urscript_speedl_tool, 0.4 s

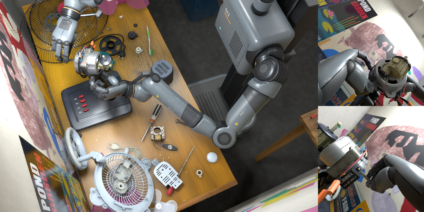R -297 984 584, -22 86 -46, -19 -50 -84, 2, tips 16 38 123, 24 56 125, 6 56 124, -14 43 56. L -204 1014 528, -81 -35 48, 37 33 87, 6, tips 18 -29 107, 25 -60 108, 6 -44 68, -13 -41 61. Base. Camera 1384, 3 93 38, 100 -4 0

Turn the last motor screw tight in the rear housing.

speedl(in_tool([0.000, 0.000, 0.000, 0.00, 0.00, 0.00]), a=5) # right
rq_move(255) # right
set_thumb([0.000, 0.000, 0.000]) # right
set_index([0.000, 0.000, 0.000]) # right
set_middle([0.000, 0.000, 0.000]) # right
set_ring([0.000, 0.000, 0.000]) # right
speedl(in_tool([0.001, 0.000, 0.002, 0.18, -0.13, -0.13]), a=5) # left
rq_move(254) # left
set_thumb([0.000, -0.011, 0.001]) # left
set_index([0.001, 0.011, 0.003]) # left
set_middle([0.000, -0.001, 0.012]) # left
set_ring([0.001, 0.000, 0.008]) # left
set_base([0.000, 0.000, 0.000])
